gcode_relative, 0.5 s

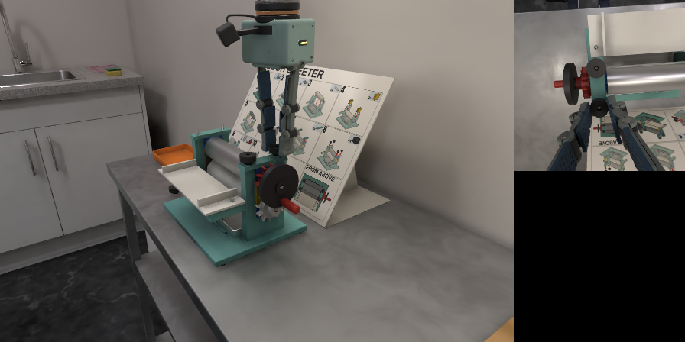R 510 63 984, 0 0 -100, -21 98 0, 25. Base. Camera 186 -389 1171, 49 78 -40, 84 -54 -2

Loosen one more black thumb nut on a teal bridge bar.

G91 G1 X0.1 Y0.8 Z0.3 A0.0 B0.0 C60.0 S0.0
